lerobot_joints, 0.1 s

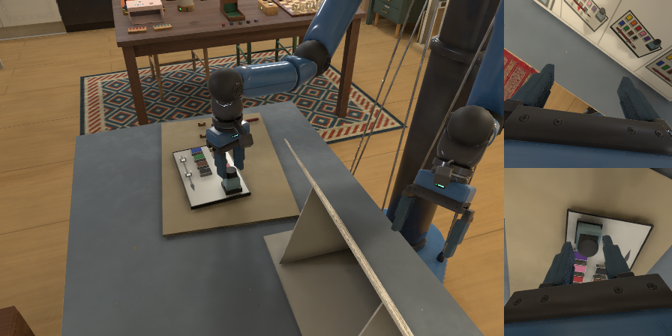R joints -15 37 68 0 -104 97, 624 -66 904, 0 0 -100, 99 14 0, 42. L joints 21 -9 130 0 -91 167, 435 353 929, 47 18 -87, 17 -98 -11, 94. Torso joints 690. Base. Camera 981 619 1505, -41 -67 -62, -85 53 -1
{"right_j1.pos": -15.4, "right_j2.pos": 36.7, "right_j3.pos": 67.6, "right_j4.pos": 0.0, "right_j5.pos": -104.1, "right_j6.pos": 97.1, "right_grip.pos": 45, "left_j1.pos": 21.1, "left_j2.pos": -9.2, "left_j3.pos": 130.4, "left_j4.pos": 0.1, "left_j5.pos": -91.2, "left_j6.pos": 167.3, "left_grip.pos": 100, "t1.pos": 690.0, "forward.pos": 0.0, "left.pos": 0.0, "turn_left.pos": 0.0}

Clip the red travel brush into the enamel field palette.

{"right_j1.pos": -14.2, "right_j2.pos": 33.5, "right_j3.pos": 77.9, "right_j4.pos": -0.9, "right_j5.pos": -109.4, "right_j6.pos": 91.3, "right_grip.pos": 45, "left_j1.pos": 21.1, "left_j2.pos": -9.3, "left_j3.pos": 130.5, "left_j4.pos": 0.1, "left_j5.pos": -91.2, "left_j6.pos": 167.4, "left_grip.pos": 100, "t1.pos": 689.8, "forward.pos": 0.0, "left.pos": 0.1, "turn_left.pos": 0.0}
